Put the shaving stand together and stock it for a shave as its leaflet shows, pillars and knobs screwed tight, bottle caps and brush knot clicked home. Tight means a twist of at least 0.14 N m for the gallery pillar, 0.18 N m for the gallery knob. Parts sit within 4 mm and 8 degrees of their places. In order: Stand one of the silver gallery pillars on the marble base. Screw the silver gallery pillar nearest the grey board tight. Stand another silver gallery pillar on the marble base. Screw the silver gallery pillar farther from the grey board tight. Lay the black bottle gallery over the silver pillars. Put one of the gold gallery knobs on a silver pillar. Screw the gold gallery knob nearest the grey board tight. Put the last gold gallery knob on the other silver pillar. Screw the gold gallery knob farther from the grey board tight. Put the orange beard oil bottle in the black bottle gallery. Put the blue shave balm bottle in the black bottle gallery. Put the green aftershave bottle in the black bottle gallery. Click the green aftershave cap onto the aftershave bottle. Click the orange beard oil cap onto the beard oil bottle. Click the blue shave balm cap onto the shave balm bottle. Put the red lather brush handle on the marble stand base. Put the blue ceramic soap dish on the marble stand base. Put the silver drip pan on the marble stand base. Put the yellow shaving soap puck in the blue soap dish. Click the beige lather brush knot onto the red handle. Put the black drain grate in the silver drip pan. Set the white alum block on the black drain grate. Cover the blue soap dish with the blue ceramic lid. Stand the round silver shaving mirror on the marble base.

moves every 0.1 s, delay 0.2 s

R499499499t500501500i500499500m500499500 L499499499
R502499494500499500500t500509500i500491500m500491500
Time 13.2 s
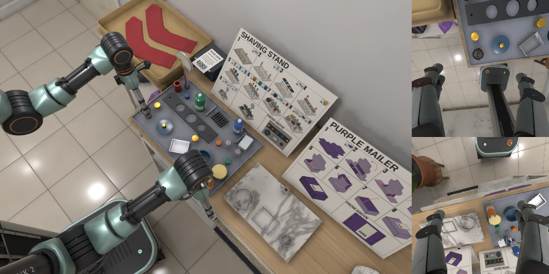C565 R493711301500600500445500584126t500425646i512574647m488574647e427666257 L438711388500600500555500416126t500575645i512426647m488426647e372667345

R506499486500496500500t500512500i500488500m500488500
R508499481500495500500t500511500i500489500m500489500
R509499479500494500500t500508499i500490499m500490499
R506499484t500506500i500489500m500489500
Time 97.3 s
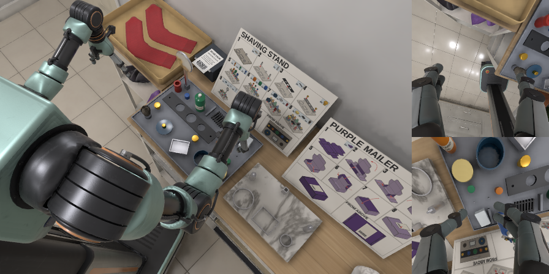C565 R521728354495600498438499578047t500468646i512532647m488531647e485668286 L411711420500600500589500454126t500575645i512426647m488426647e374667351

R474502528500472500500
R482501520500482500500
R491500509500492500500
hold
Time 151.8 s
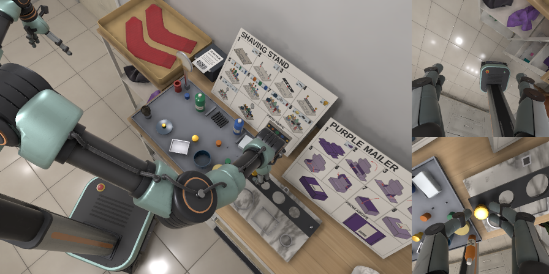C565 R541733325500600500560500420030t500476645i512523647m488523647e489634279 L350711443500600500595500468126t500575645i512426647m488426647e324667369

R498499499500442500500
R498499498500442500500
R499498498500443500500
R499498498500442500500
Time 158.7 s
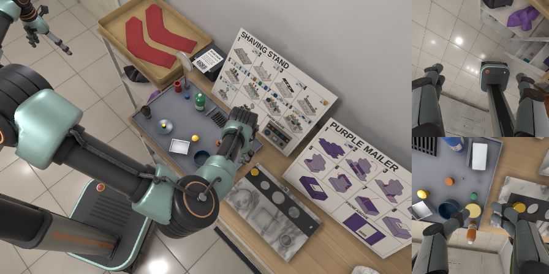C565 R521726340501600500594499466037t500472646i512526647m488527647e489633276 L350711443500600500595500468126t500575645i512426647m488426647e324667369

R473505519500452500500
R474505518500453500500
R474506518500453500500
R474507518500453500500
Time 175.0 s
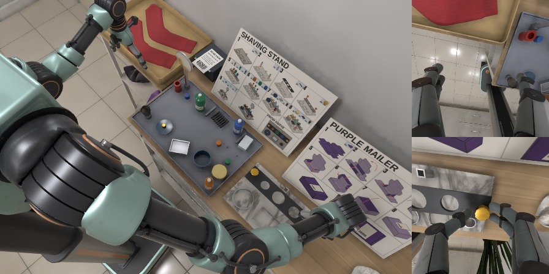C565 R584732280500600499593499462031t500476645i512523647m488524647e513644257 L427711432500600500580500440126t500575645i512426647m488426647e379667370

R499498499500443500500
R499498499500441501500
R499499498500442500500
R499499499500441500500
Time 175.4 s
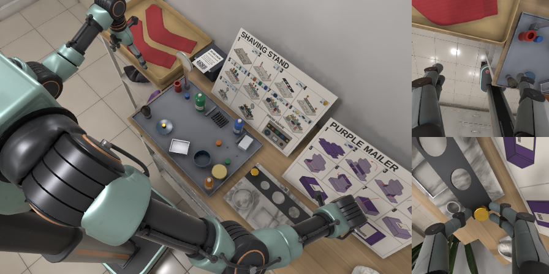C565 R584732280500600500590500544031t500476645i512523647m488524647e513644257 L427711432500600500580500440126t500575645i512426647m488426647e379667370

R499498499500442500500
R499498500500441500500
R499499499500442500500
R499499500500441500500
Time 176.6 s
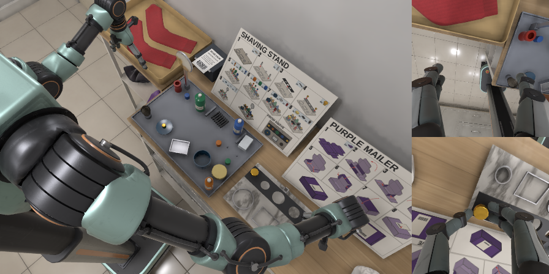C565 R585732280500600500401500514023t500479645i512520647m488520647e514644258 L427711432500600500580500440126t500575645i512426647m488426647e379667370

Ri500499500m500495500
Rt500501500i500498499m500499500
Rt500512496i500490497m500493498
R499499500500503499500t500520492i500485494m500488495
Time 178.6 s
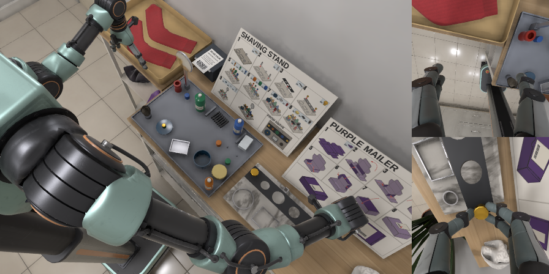C565 R584732279500600500593500536017t500482645i512517647m488515646e513644257 L427711432500600500580500440126t500575645i512426647m488426647e379667370

R497498503500559499500
R498498503501558499500
R498498503501557500500
R499498503501559500500
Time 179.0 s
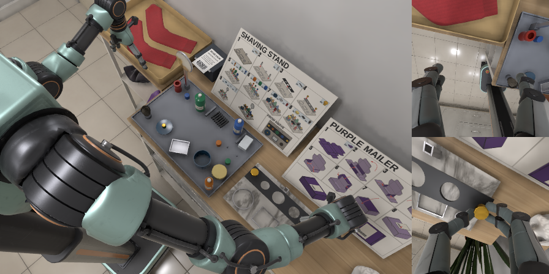C565 R584732280500600500589499455017t500482645i512517647m488515646e513644257 L427711432500600500580500440126t500575645i512426647m488426647e379667370

R499498503500559500500
R500498502500561500500
R500498502500562500500
R500498502500562499500
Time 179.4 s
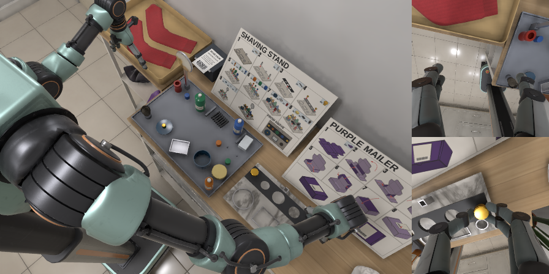C565 R584732280500600500524500403017t500482645i512517647m488515646e514644258 L427711432500600500580500440126t500575645i512426647m488426647e379667370

R500498501500560499500
R500498501501561499500
R500498500501556500500t500520491i500483493m500486494
R500497500500537500500t500507497i500494498m500495498
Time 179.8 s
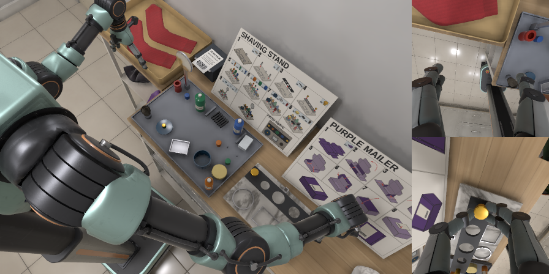C565 R585733280500600500440500420017t500482645i512517647m488515646e514644258 L427711432500600500580500440126t500575645i512426647m488426647e379667370

Rt500499500i500501500m500501500
R499497500500502499500t500498500i500502500m500502500
Rt500497500i500503500m500503500
Rt500496500i500503500m500503500
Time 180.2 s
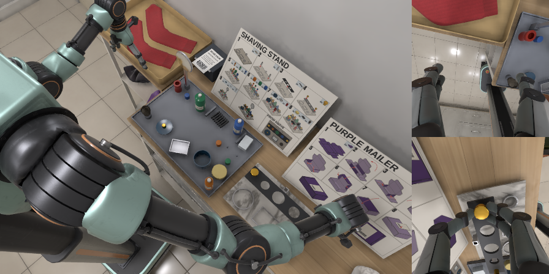C565 R585732280500600500418500443021t500481645i512520647m488518646e514644258 L427711432500600500580500440126t500575645i512426647m488426647e379667370

Rt500496500i500504499m500505500
hold
R498499500500491500500i500501500
R498499500500470500500
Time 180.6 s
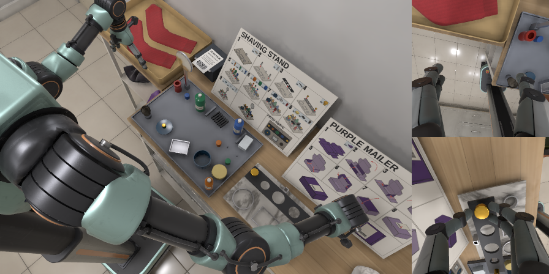C565 R585732280500600500418500443029t500476645i512523646m488522647e514644258 L427711432500600500580500440126t500575645i512426647m488426647e379667370

R497498500500451500500t500499500
R497498500500443500500
R498498500500443500500
R498499500500441500500
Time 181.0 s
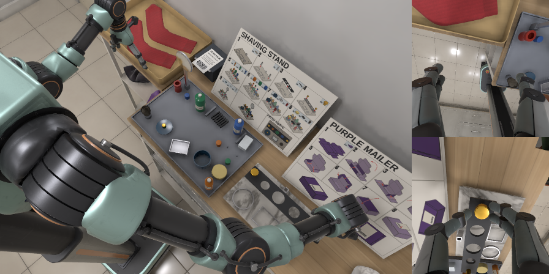C565 R585732281500600500463500407031t500475645i512524647m488524647e514644258 L427711432500600500580500440126t500575645i512426647m488426647e379667370

R497499500500441500500
R497499500500441500500
R498498499500442500500
R498499499500442500500
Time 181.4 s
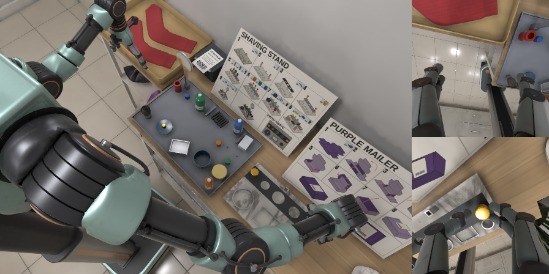C565 R584732281500600500546500411031t500475645i512523647m488524647e514644257 L427711432500600500580500440126t500575645i512426647m488426647e379667370

R498499499500441500500
R498499499500441500500
R498498498500442500500
R499498498500442500500
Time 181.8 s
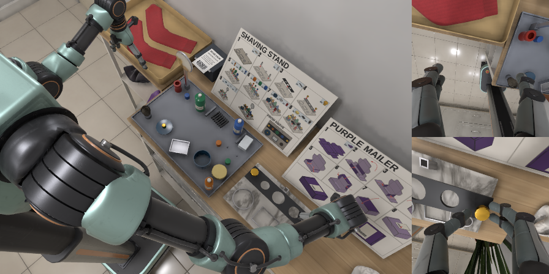C565 R584732280500600500597500477031t500475645i512523647m488524647e513644257 L427711432500600500580500440126t500575645i512426647m488426647e379667370

R499498499500442500500
R499499499500442500500
R499499499500443500500
R499498499500443500500
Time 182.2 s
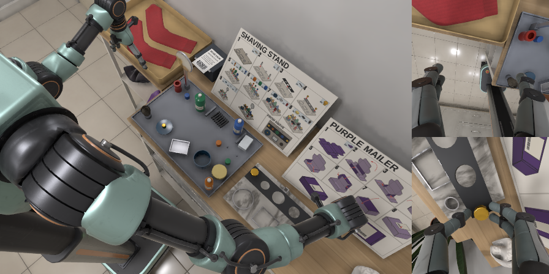C565 R584732280500600500582500558031t500475645i512523647m488524647e514644257 L427711432500600500580500440126t500575645i512426647m488426647e379667370

R499498500500442500500
R499498500500442500500
R500498500500442500500
R500498500500442500500
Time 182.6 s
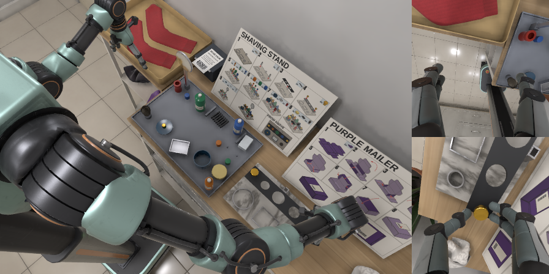C565 R584732280500600500511500599031t500475645i512523647m488524647e514644257 L427711432500600500580500440126t500575645i512426647m488426647e379667370

R499499500500443500500
R499499500500443500500
R499499500500441500500
R499498500500442500500t500504500i500494500m500495500
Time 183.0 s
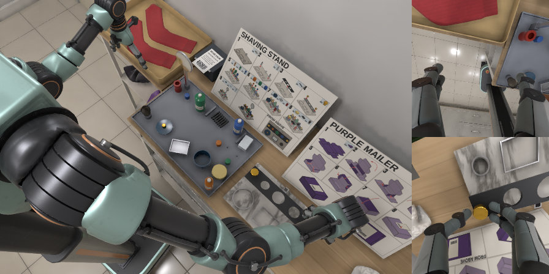C565 R585732280500600500433500574031t500475645i512523647m488524647e514644258 L427711432500600500580500440126t500575645i512426647m488426647e379667370

R498498501500442500500
R499498501500445500500t500504500i500494499m500495500
R498499500500464500500t500504500i500494499m500495500
Rt500504500i500499499m500495500
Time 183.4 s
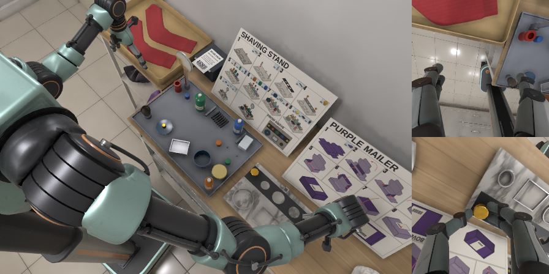C565 R585732280500600500400500502023t500479645i512519647m488519647e514644259 L427711432500600500580500440126t500575645i512426647m488426647e379667370

R499498500t500499500m500495500
Rt500504499i500496499m500497499
Rt500514495i500487496m500490496
Rt500520492i500484494m500486494
R499499500500512499500t500518492
R499499500500535499500t500518492i500484494m500486494
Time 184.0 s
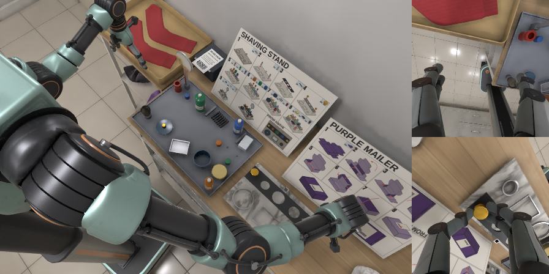C565 R585732280500600500401500490018t500481645i512517646m488516647e514644259 L427711432500600500580500440126t500575645i512426647m488426647e379667370

R498498499500552500500t500519492i500483494m500485494
R498498499501557500500t500520491m500484493
R498498499500558500500t500519492m500485494
R497498499500559500500i500484494
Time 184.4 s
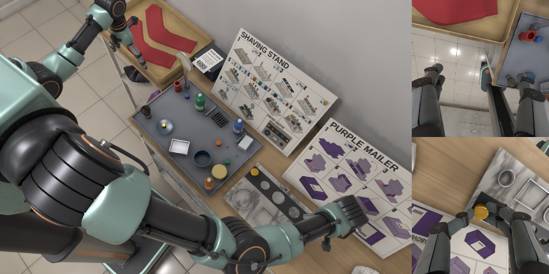C565 R585732280500600500409500541017t500482645i512517646m488516646e514644258 L427711432500600500580500440126t500575645i512426647m488426647e379667370

R497498499500559500500t500522490i500481493m500483493
R497498499500558499500t500525488i500479492m500481492
R497498500500558500500
R496498500500559500500
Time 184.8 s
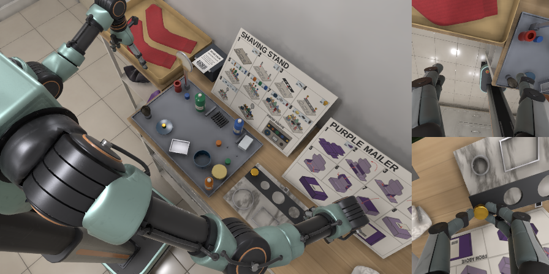C565 R585732280500600500471500596017t500482645i512517646m488515646e514644257 L427711432500600500580500440126t500575645i512426647m488426647e379667370

R496499501500559500500
R496498501500557500500
R496498501500557500500
R496499502500558500500
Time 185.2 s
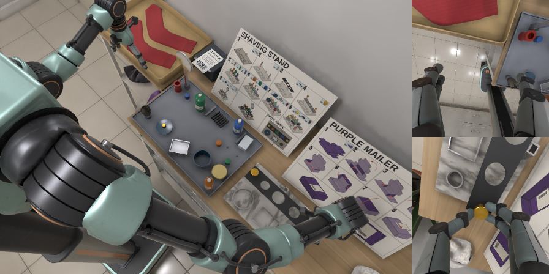C565 R585733279500600500553500585017t500482645i512516646m488515646e514644257 L427711432500600500580500440126t500575645i512426647m488426647e379667370

R496498502500559500500
R497498502500559500500
R497499503500558500500
R497498503500559499500
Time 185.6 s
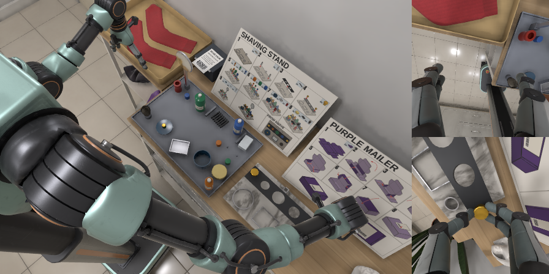C565 R584732280500600500599500517017t500482645i512517647m488515646e514644257 L427711432500600500580500440126t500575645i512426647m488426647e379667370

R498498503500559499500
R499499503501559500500
R499498503501558500500
R499498502501558500500
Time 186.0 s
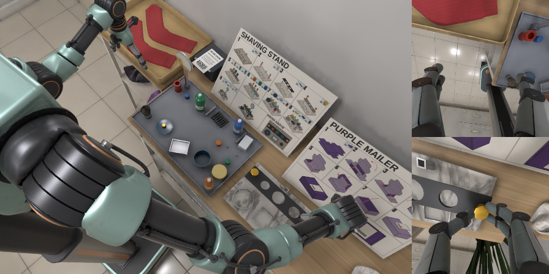C565 R584733280500600499578499437017t500482645i512517647m488516646e513644257 L427711432500600500580500440126t500575645i512426647m488426647e379667370

R499499502500557500500
R500499502500558500500
R500498502500559499500
R500498501501559499500
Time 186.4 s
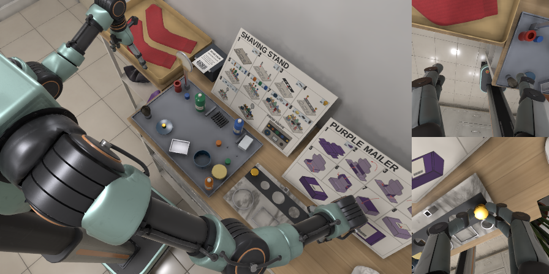C565 R584733280500600499504499400017t500482645i512517647m488516646e514644258 L427711432500600500580500440126t500575645i512426647m488426647e379667370

R500499501501558500500
R500498500501552500500t500516493i500486495m500487495
R499498501500531500500t500504499i500496499m500497499
R499498501t500499500i500501500m500501500
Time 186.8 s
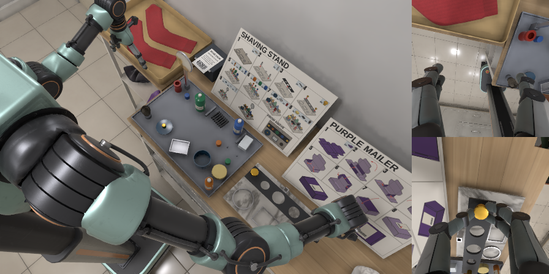C565 R585733280500600500428500430017t500482645i512517647m488516646e514644259 L427711432500600500580500440126t500575645i512426647m488426647e379667370

Rt500498500i500502500m500502500
R499498500t500497500i500503500m500503500
Rt500495500i500505500m500505500
Rt500496500m500506500
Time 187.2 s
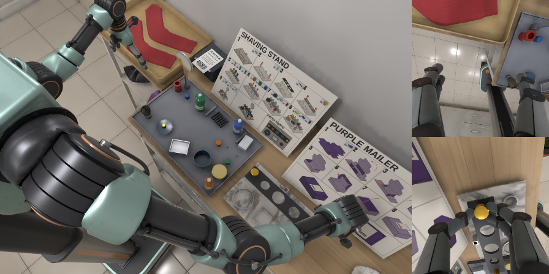C565 R585732280500600500417500444022t500480645i512520647m488518647e514644259 L427711432500600500580500440126t500575645i512426647m488426647e379667370

Ri500503499m500504500
R498498500500487499500
R498498500500465500500i500500499
R497499500500449500500
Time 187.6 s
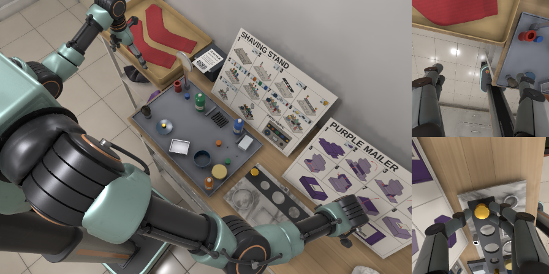C565 R585732281500600500419500442031t500476645i512524647m488524647e514644258 L427711432500600500580500440126t500575645i512426647m488426647e379667370

R497499500500444500500
R497499500500442500500
R498498500500441500500i500500501
R498498500500443500500
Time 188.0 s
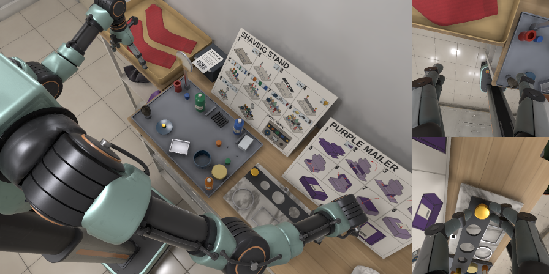C565 R585732281500600500478500402031t500476645i512524646m488524647e514644258 L427711432500600500580500440126t500575645i512426647m488426647e379667370

R498499499500442500500
R498499499500441500500
R497499499500441500500
R497498499500442500500
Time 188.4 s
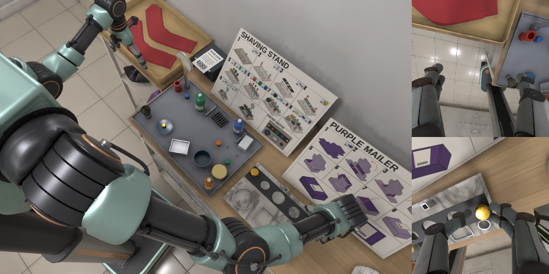C565 R584733281500600500559500419031t500476645i512524647m488524647e514644258 L427711432500600500580500440126t500575645i512426647m488426647e379667370

R498498499500442500500
R499498498500442500500
R499499498500442500500
R499499498500443500500
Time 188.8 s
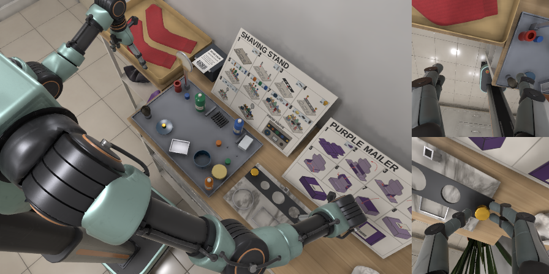C565 R584733280500600500600500491031t500476645i512524647m488524647e513644257 L427711432500600500580500440126t500575645i512426647m488426647e379667370

R499499499500442500500
R499498499500441500500
R499498500500441500500
R499498500500442500500
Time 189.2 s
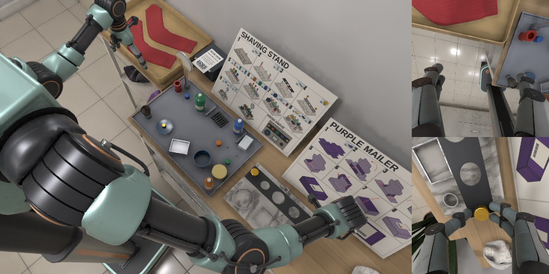C565 R584733280500600500573500568031t500476645i512524647m488524647e513644257 L427711432500600500580500440126t500575645i512426647m488426647e379667370

R500498500500442500500
R500498500500441500500
R499499500500441500500
R499499500500442500500
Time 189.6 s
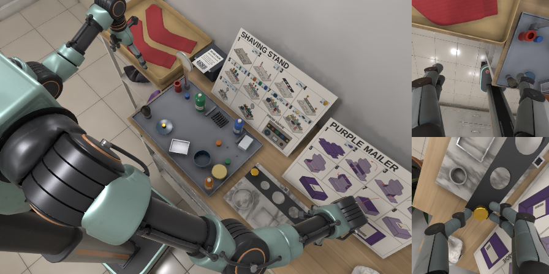C565 R585733280500600500497500600031t500476645i512524647m488524647e514644258 L427711432500600500580500440126t500575645i512426647m488426647e379667370

R499498500500442500500
R499498500500441500500
R499499500500441500500t500505500i500494500m500494500
R499499501500441499500
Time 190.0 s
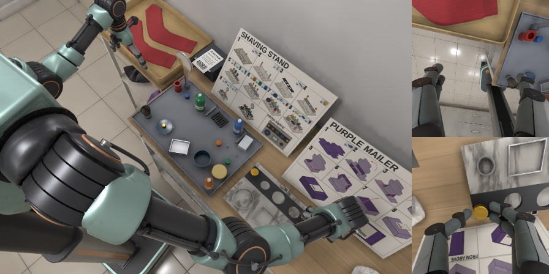C565 R585733280500600500423500564031t500476645i512524647m488524647e514644258 L427711432500600500580500440126t500575645i512426647m488426647e379667370

R499498501500449499500i500494500
R498498500500470500500t500505500i500494499m500494499
Rt500499500i500498499m500494500
Rt500501500i500497499m500499500
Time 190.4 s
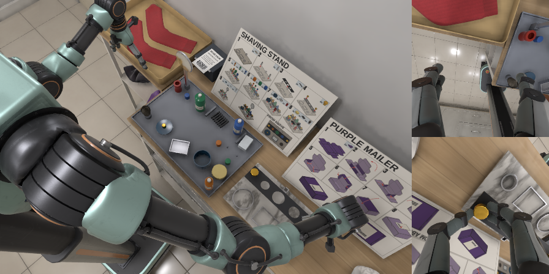C565 R585733280500600500400500493022t500480645i512520647m488518647e514644258 L427711432500600500580500440126t500575645i512426647m488426647e379667370

Rt500512495i500490496m500492497
R499499500500507499500t500521491i500484494m500487494
R499499500500528500500
R499498499500548500500m500487495
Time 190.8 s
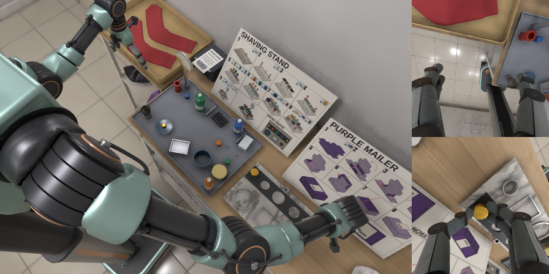C565 R585733280500600500400500490019t500481645i512518647m488516647e514644258 L427711432500600500580500440126t500575645i512426647m488426647e379667370

R498498499500556500500i500485495
R498498499500558499500t500521491i500483494m500485494
R497498499500559500500t500523489i500481493m500483493
R497498499500558500500t500525488i500479492m500481492
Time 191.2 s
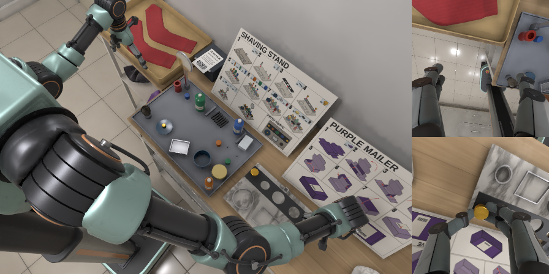C565 R585733280500600500416500554017t500482645i512517646m488516646e514644258 L427711432500600500580500440126t500575645i512426647m488426647e379667370

R497498500500559500500i500480492
R496498500500558500500
R496498500500558500500
R496498500500558500500
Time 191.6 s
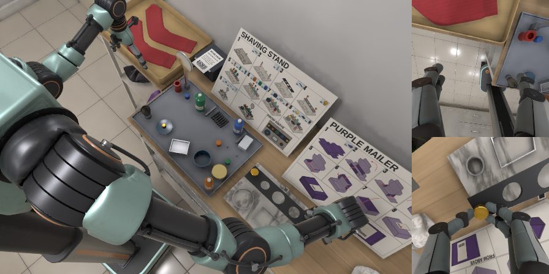C565 R585733280500600500486500599017t500482645i512517646m488515646e514644258 L427711432500600500580500440126t500575645i512426647m488426647e379667370

R496498501500559500500
R496498501500559500500
R496498502500559500500
R496498502500559500500
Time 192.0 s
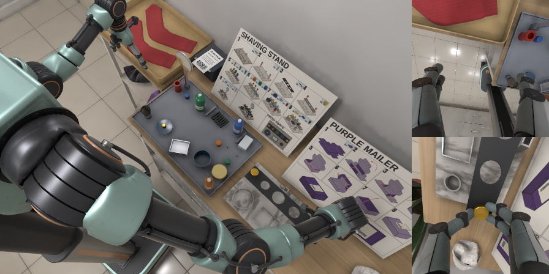C565 R585733279500600500564500577017t500482645i512517646m488515646e514644257 L427711432500600500580500440126t500575645i512426647m488426647e379667370

R497498503500558500500
R497498503500558499500
R497498503500559499500
R498498503501559500500
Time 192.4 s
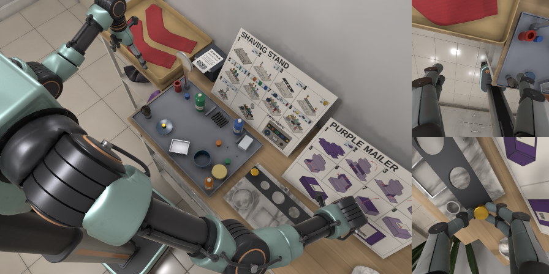C565 R584733280500600499600500503017t500482645i512517646m488515646e513644257 L427711432500600500580500440126t500575645i512426647m488426647e379667370

R499498503501558500500
R499498503501559500500
R499498503500559500500
R499498502500558500500
